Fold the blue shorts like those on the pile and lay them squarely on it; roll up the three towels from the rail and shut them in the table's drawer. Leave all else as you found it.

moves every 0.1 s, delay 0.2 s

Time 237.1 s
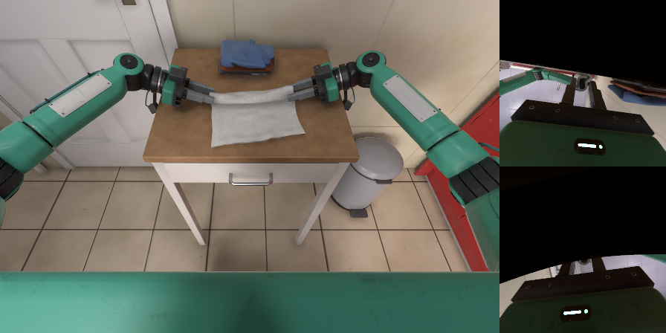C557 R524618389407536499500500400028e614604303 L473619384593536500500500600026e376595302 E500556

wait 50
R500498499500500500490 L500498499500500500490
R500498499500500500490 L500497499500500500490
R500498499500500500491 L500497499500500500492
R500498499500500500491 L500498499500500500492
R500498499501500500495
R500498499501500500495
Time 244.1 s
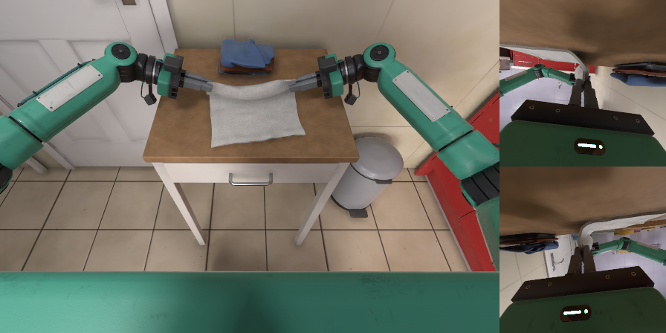C557 R524608385406534503500509400005e620601300 L472608383594533504499491600006e372591301 E500556

R500475490511502502500 L500476494511497498500
R500476489513503501500 L500476492513497498500
R500476490515505500500 L500475490514496499500
R500476490515505500500 L500477488515495500500
R500477490516505500500 L499478488516494500500
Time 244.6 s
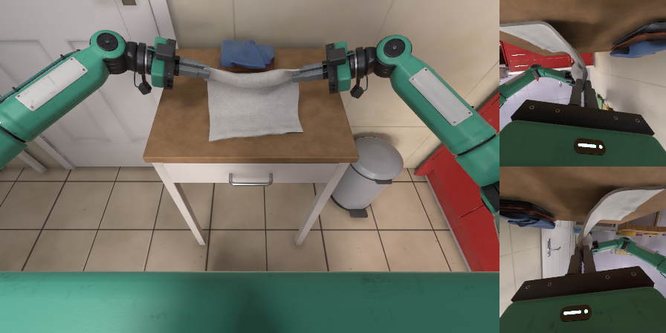C557 R525595380405530513496529404005e626600295 L472595381594529514495471596006e367589297 E500556

R500479490516506500500 L499479488516494500500
R500480490517506499500 L500480487516494501500
R500482489516505498500 L500483487516495502500
R500484489516505498500 L500484487515495502500e488489490
R500485489516506498500 L500485488515494502500
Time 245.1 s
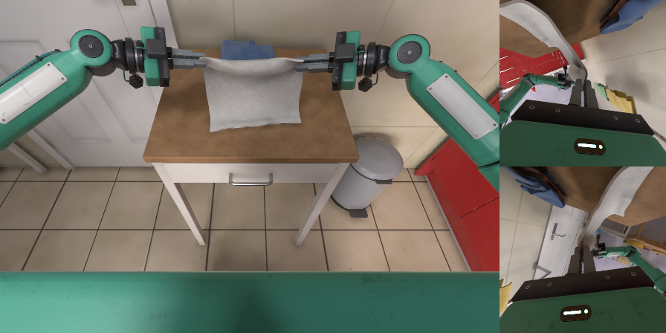C557 R525584375408524531487555418005e633599289 L472584375592524532486445582006e359586290 E500556

R500485488516506497500 L500485488516494502500
R500485488515506497500e512490491 L501486487516494503500
R500486487516507497500 L500487486515493503500
R500487486516507497500 L500487485515493503500
R499488486516507496500 L501488484516494504500e497505492
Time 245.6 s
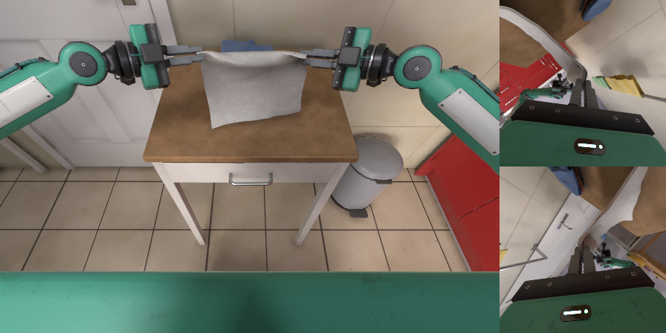C557 R525578370413519545483574436005e638596284 L472578370587518546482425564006e354579285 E500556

R499488486516507495500 L502488485516494505500e503526492
R499489487516507495500 L501489487516493505500e506533493
R500490487516507494500 L500490488516493505500e506530493
R500491488516506494500 L500491488516493506500e506525494
R500492488516505493500 L500492488516494507500
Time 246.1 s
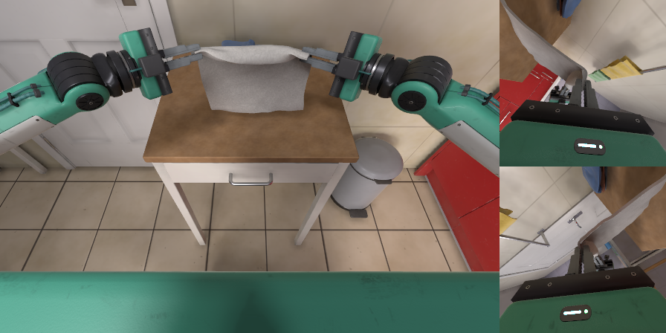C557 R524571363421509561483592465005e640598279 L473571363578509561483408535006e353587280 E500556

R500494489516504492500 L500493489516496507500
R500495490516502492500 L500495490516498508500
R499496491514501492500 L500497491515499508500
R500498494509500495500 L500498494510499505500
R500499497504500498500
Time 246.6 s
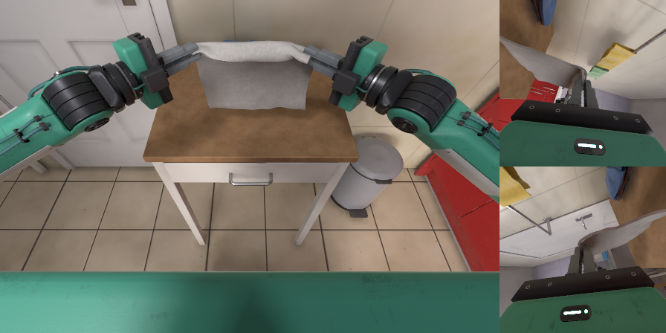C557 R525568358426500568494600493005e639603275 L473568358573500568494400507006e355594277 E500556

hold
hold
hold
hold
hold
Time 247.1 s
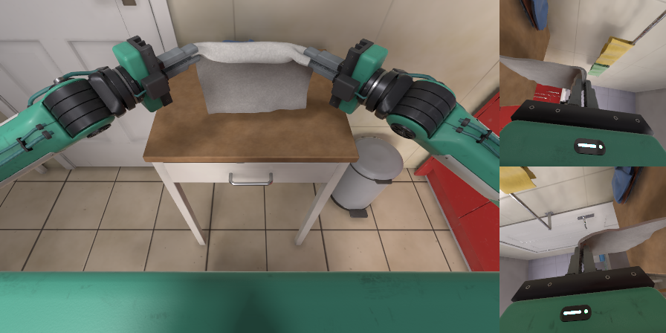C557 R524568357427499568497600499005e639604275 L472568357573498569497400501006e355595276 E500556

hold
hold
hold
hold
hold
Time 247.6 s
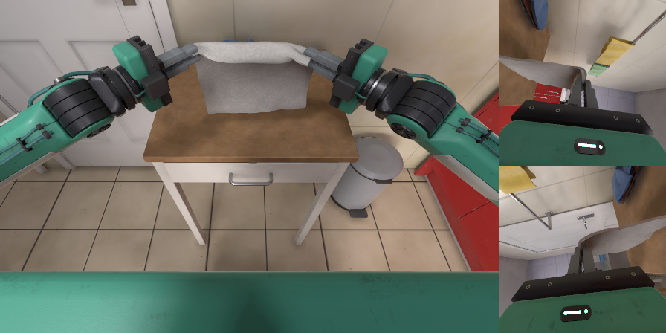C557 R524568357426499568497600499005e639604275 L473568357573498569497400501006e355595276 E500556

hold
hold
hold
hold
hold
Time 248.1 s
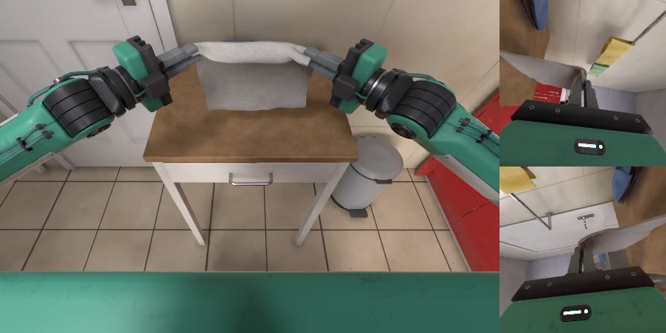C557 R524568357426499568497600499005e639604275 L473568357573498569497400501006e355595276 E500556

hold
hold
hold
hold
hold
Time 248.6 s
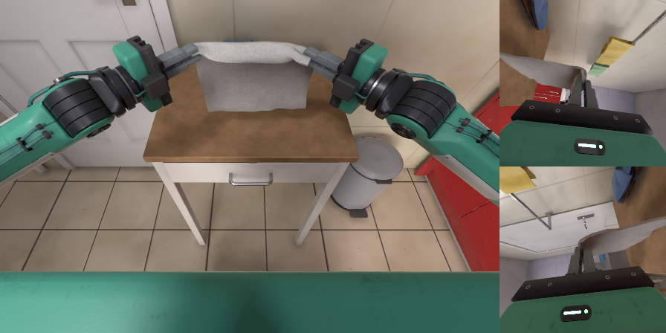C557 R524568357426499568497600499005e639604275 L473568357573498569497400501006e355595276 E500556

hold
hold
hold
hold
hold
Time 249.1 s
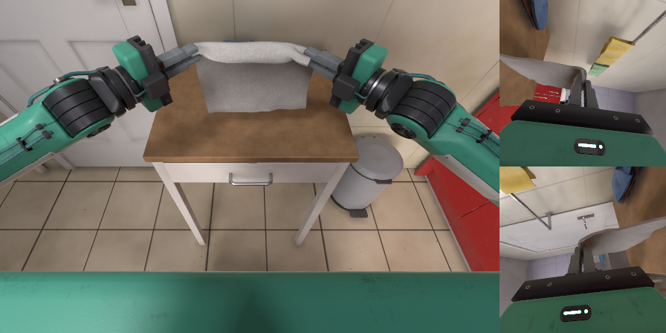C557 R524568357426499568497600499005e639604275 L473568357573498569497400501006e355595276 E500556

hold
hold
hold
hold
hold
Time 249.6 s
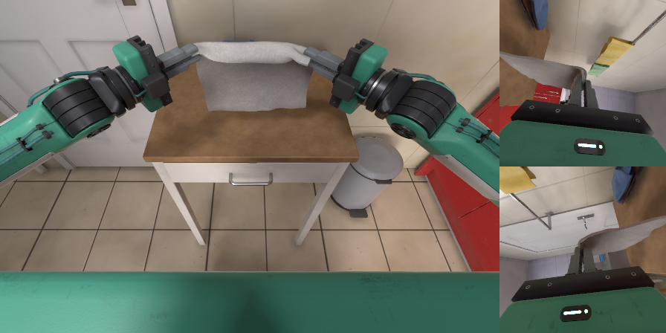C557 R524568357426499568497600499005e639604275 L473568357573498569497400501006e355595276 E500556

hold
hold
R500498496507500496500 L500498495506501504500
R500498493513499492500 L500498492513501508500
R500498491516498491500 L500498491516501509500
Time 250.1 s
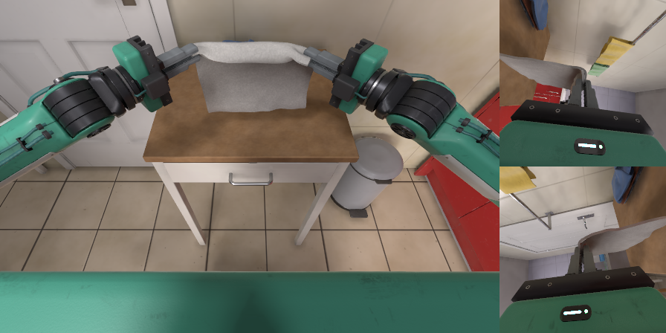C557 R524568357426498568497600500005e639604275 L473568357573498569497400500006e355595276 E500556

R500498490517498491500 L500498491517502509500
R500498491517498491500 L500498492517502509500
R500498492517498491500 L500499492517502509500
R500498493516497491500 L500499492516502509500
R500498493517497490500 L499498493516503509500
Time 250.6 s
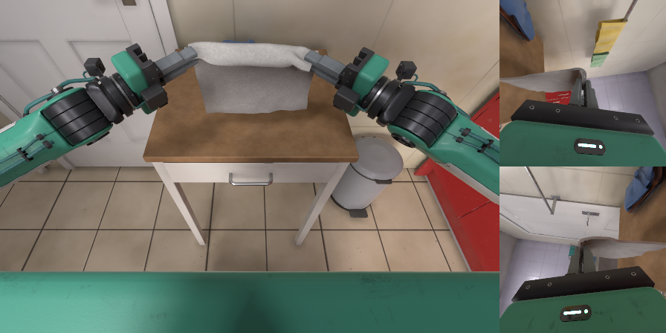C557 R524567353424491564513595529005e642601272 L473567353576491565513405471006e353593273 E500556

R501498494517498490500 L500498494517503509500
R500499496516498491500 L500499496517502509500
R500499497515497491500 L500499497515502509500
R500499498515497490500 L500499498515503509500
R501499499515497490500 L500499498515503509500
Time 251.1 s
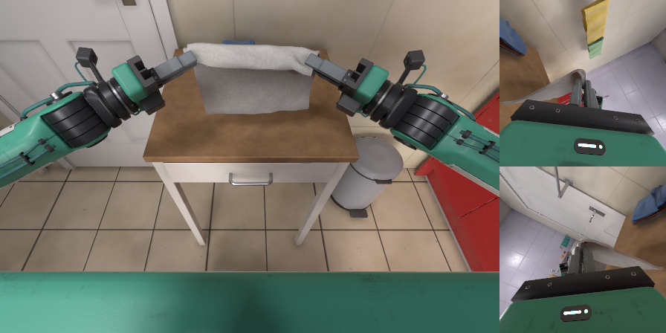C557 R524567350419486557526579555005e646595270 L473567350580486558526421444006e351591271 E500556

R501499499515497491500 L500499499515503509500
R501499499515496491500 L499499499515504509500
R500500499515495491500 L499500499515504509500
R500500499515495492500 L500500499515505508495
R500500499516495492500 L500500499515505508500
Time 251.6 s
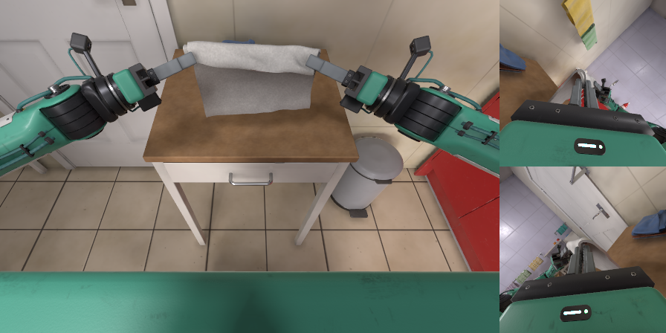C557 R525567350413486548533556576005e649585271 L472567350586486549534444424006e349585272 E500556

R500500498516494492500 L500500499515506507500
R500500498515494493500 L499499499516506507500e503502504
R500500499516493494500e498498506 L499500498517507506500
R500500499516493494500 L500500498516507505500
R501500499516492495500 L500501499516507505500
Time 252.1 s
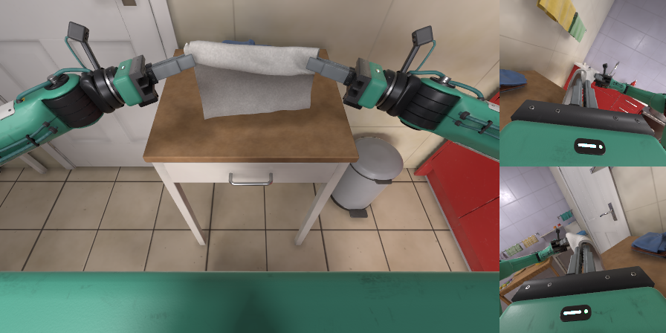C557 R525567350407486533529524592005e650578274 L472567350593486534530476408004e349584274 E500556

R500499499516492496500 L500500499516507504500
R500501499515493497500 L500500499515507503500
R500501499513494497500 L500500499513507503500
R501500499509495498500 L499499499510505502500
R500499498506497499500 L500499499506503501500
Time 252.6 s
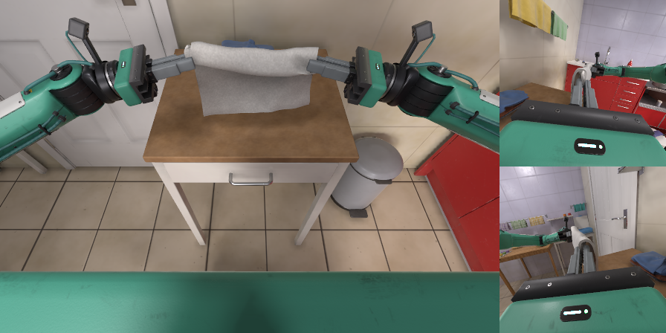C557 R525568350403486518519499598005e648578277 L472568350597486519519501402004e351586276 E500556

L500500499503501500500
R500499499501499500500
hold
hold
hold
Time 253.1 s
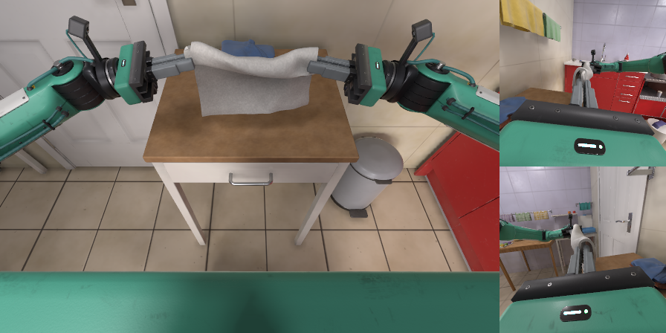C557 R525568350402486513514492599005e647579279 L472568350598486515516509402004e352588278 E500556

hold
hold
hold
hold
hold
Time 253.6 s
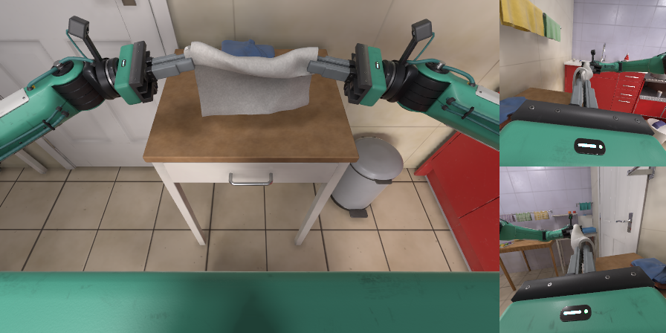C557 R525568350402486513514492599005e647579279 L472568350598486515516508402004e352588278 E500556

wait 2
R500499499502500499500 L500499499502501501500
R500499499504500499500 L500499499504501501500
R500500500508499498500 L500500500508501502500
R501501500512498498500 L499500500512502502500
R501501500515497497500 L499500500515503502500
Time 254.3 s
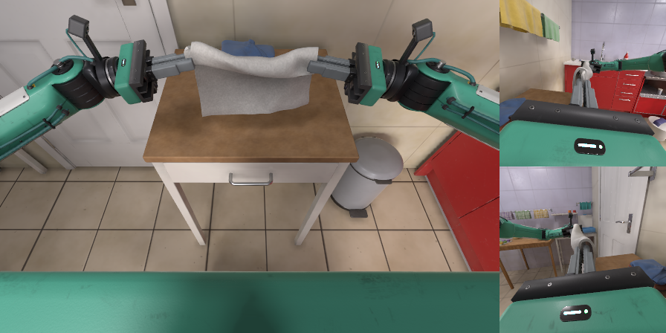C557 R525568350402487512514486598005e647579279 L472568350598487513515514402004e353588278 E500556

R501501500516497497500 L499501500517502503500
R500501500517498497500 L499501500517502503500
R501501500518498498500 L499501500517502502500
R501501500518498498500 L499501500518502502500
R501502500518498498500 L499501500519502502500
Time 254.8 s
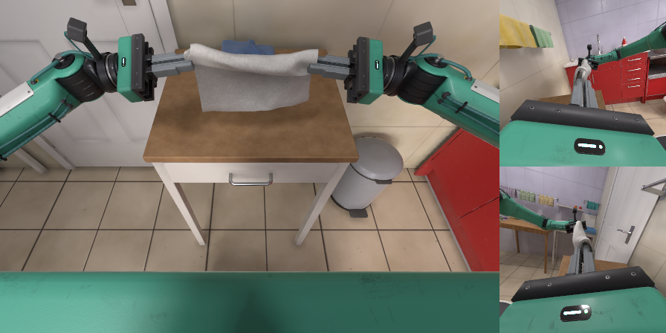C557 R525569351401489504509457590005e645581281 L472569351599489505509542410004e355590281 E500556

R501501500518499498500 L499502500519501502500
R500501500518499498500 L499501500518501501500
R500501500519499498500 L499501500518501501500
R501501500519499498500 L499501500519501501500
R501501500519499499500 L500501500519501501500
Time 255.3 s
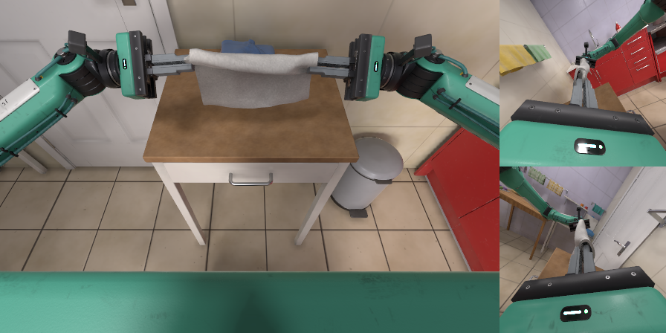C557 R525570351400491499505433574005e644583283 L472570351600491500506567426004e357593282 E500556

R501501500519499499500 L500501500519501501500
R501501500519499499500 L499500500520501501500
R500501500520499499500 L499500500520501501500
R500500499520499499500 L499501500520501500500
R500501500520500499500 L499501499520501500500
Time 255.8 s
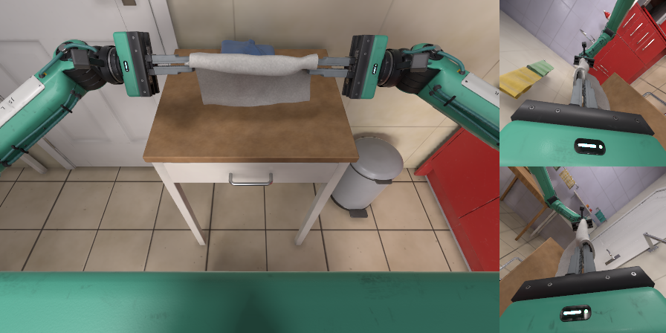C557 R526571352400495494502410543005e641587285 L471571352600495495502590457004e361597284 E500556

R501501500520500500500 L500501499519501500500
R501501499520499500500 L500501500520500500500
R501501500519499500500 L499501500520500500500
R500501500519499500500 L499501500520501500500
R500501500520500500500 L499501500520501500500
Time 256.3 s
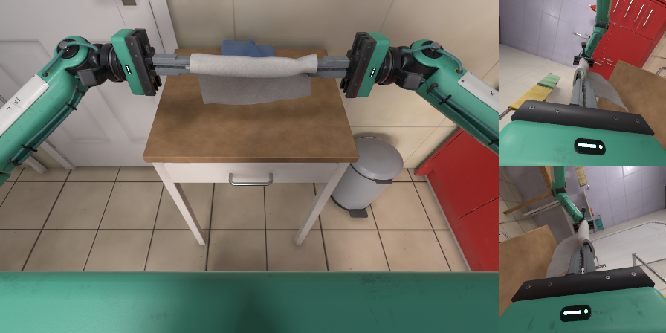C557 R526572352400497492502401512005e640590285 L471572352600497493502599488004e363600285 E500556

R501501500520500500500 L500502499519500500500
R501502499520500499500 L500501499520500500500
R500501499519500499500 L500501499520500500500
R500501499519500500500 L499501500519500500500
R500501500520500500500e497505501 L499501499519500500500
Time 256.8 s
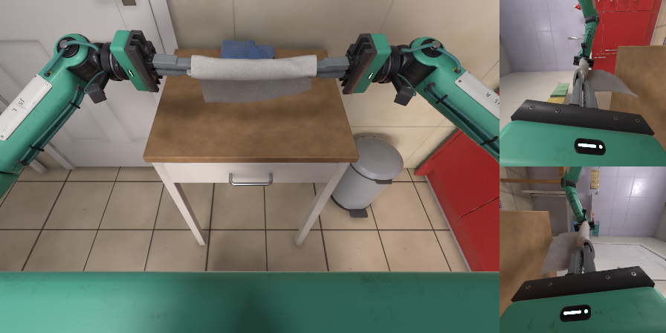C557 R526573352400501491501403477005e638593286 L471573352600501492501597523004e365603286 E500556

R500502500520500500500 L499502500520501500500
R501502499520500500500 L500502500520501500500
R501502499519500500500 L500502500519500500500
R500502500519499499500 L500502499519500500500
R500502500519499499500 L499502499519500500500
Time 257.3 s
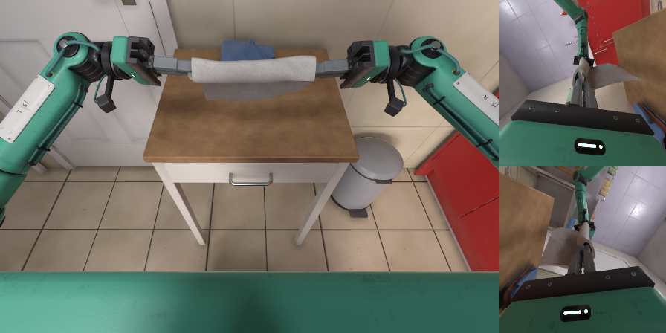C557 R526575353400504492501419441005e636596286 L471575353600504492501581558004e368606286 E500556

R500502500519500499500 L499502499520500500500
R500502499519500500500 L500502499520500500500
R500501499520500500500 L500502500519501500500
R501502500520500499500 L500502500519501501500
R501503500520500499500 L499502500520500501500
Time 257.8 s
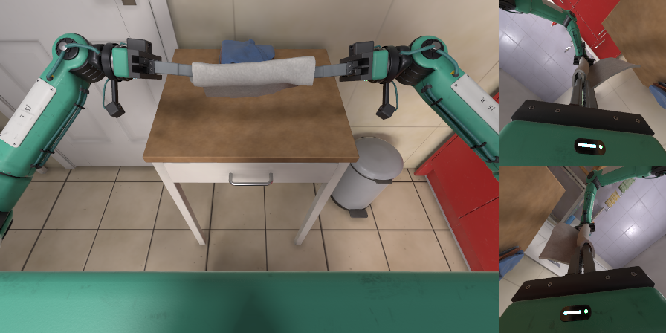C557 R526576353400507493501441419005e635598286 L471576353600507494501559581004e370609286 E500556

R500502499519500499500 L499502499520500501500
R500502499519500499500 L499502499519500501500
R500502500519500498500e499502500 L500502500519500501500
R500503499519500498500 L500503500519500501500
R500502499518500498500 L500503499518500501500
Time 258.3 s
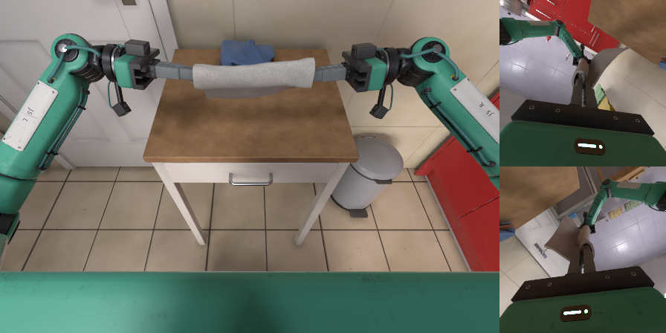C557 R526578354401511497500476403005e634601285 L471578353599511497500524597004e372612285 E500556

R500502499515500499500 L500502499515500501500
R500501500511500499500 L499500499511500501500
R500500500507500499500 L499500499507500501500
hold
hold
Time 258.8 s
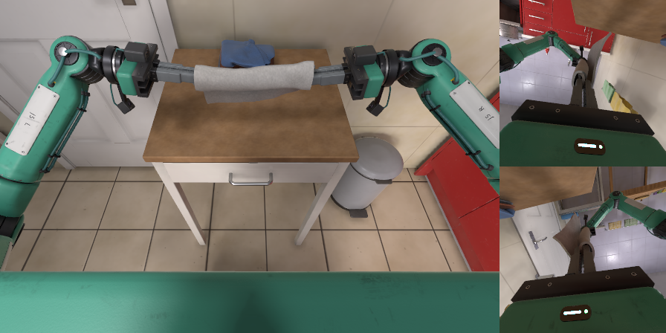C557 R526579354401514500500498400005e634602284 L471579353599514500500502600004e373613285 E500556

hold
hold
hold
hold
L500499499501500500500
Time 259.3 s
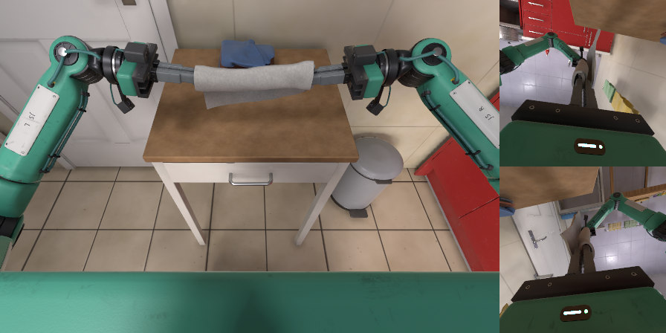C557 R526579354401514500500500400005e634602284 L471579353599514500500501600004e373613284 E500556

hold
hold
hold
hold
hold
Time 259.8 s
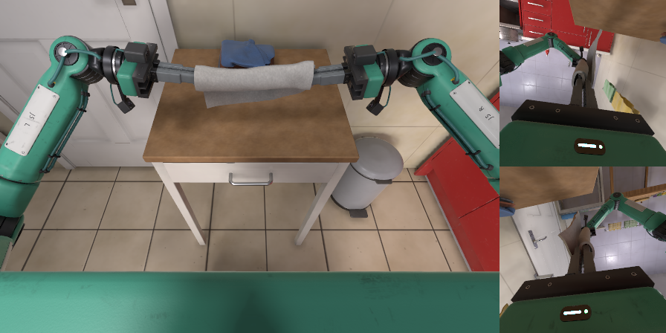C557 R526579354401514500500500400005e634602284 L471579353599514500500500600004e373613284 E500556

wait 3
R500500498502500500500 L499500499502499500500
R500501498503500500500 L499501499505499500500
R500501497505500500500 L500501498509499501500
R500502497508501500500 L500502497513498501500
R500503496510501500500 L500503496517497502500
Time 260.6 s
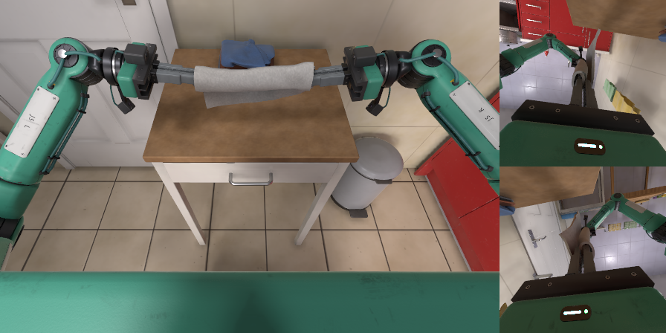C557 R526579353401514500500502400005e634603284 L471580353599514502499496600004e372614284 E500556

R500503496511501499500 L500504496519497502500
R500504496511501498500 L500504496519497502500
R500504496512501499500 L500505496519497503500
R500504496512501499500 L500504496519497504500
R500504497511501498500 L500504496519498504500
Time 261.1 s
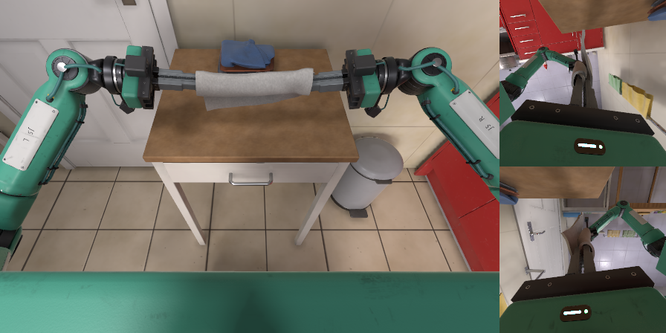C557 R525582352401515505498523403005e635605280 L471582352598516513495462592004e371617278 E500556

R500503497511501498500 L500504497519498504500
R500504496512501498500 L500505497519498505500
R500504496512500498500 L500505497518498505500
R500504497511500498500 L500504496519499505500
R500504497511500497500 L499504497519499506500
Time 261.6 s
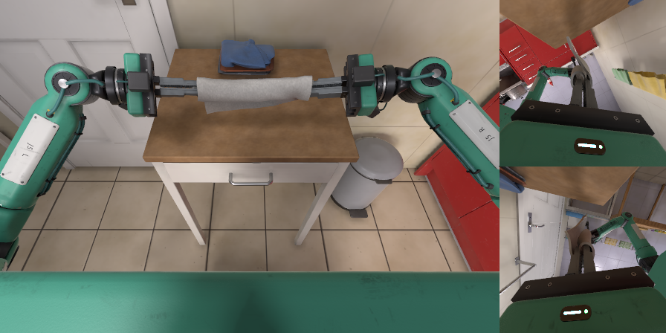C557 R526584351402517510498540408005e635607278 L471585351596519521496435576004e371619275 E500556

R500505497511500497500 L500504497519499507500
R500504497512500497500 L500505497518499507500
R500505497512500497500 L500506497518499507500
R500505497511500497500 L500505497518499507500
R500505497511500497500 L500504497518500507500
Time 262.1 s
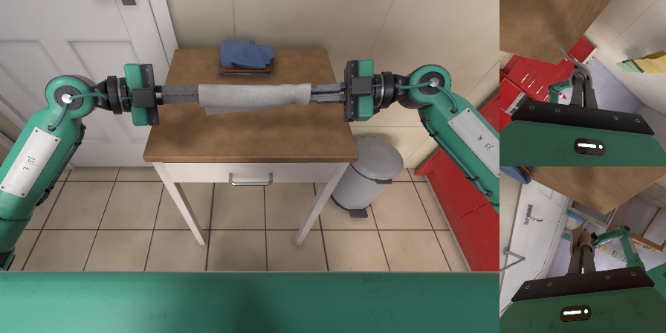C557 R525587350403519514500559420005e636608275 L471588349593522531505412548004e369620270 E500556

R500504497511499497500 L500505497517500508500
R500505497512499497500 L499505498517500508500
R499505498512499497500 L500505498517501509500
R500504498511499497500 L500505498517501509500
R500504498511499496500 L500505498517501509500
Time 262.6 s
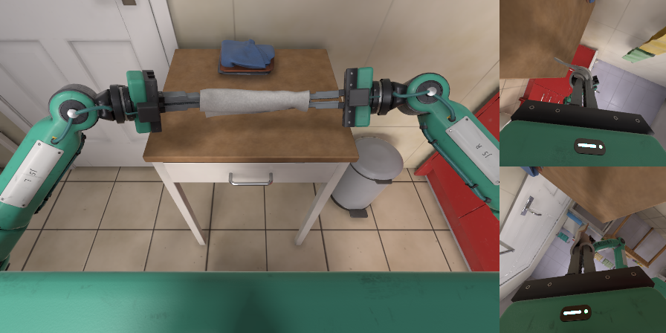C557 R525590349404521517504573432005e636610273 L471590349590524537517404522004e368621268 E500556

R500505497511499496500 L500505497517501509500
R500505497511499496500 L500505497517501510500
R500505498511499496500 L499505498516501510500
R500505498511498496500 L499505498516502510500
R500505498511498496500 L500505498516502510500
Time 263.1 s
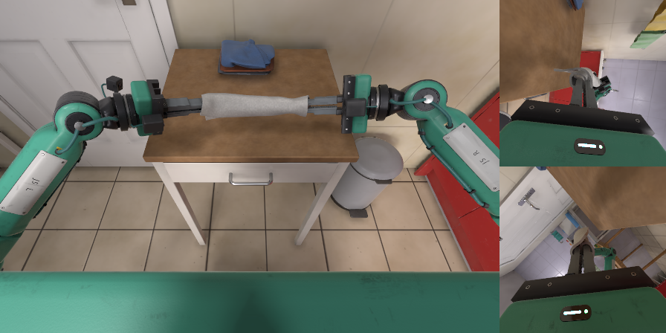C557 R525593348405524519510584447005e636611271 L472594348586527543534406492004e367620266 E500556

R500505498511498495500 L500505498516502511500
R500505498511498495500e502498499 L500505498516502511500
R500505498511498496500 L500505498516502511500
R500506498511498496500 L500506498516503511500
R500506498511498495500 L500506498515503512500
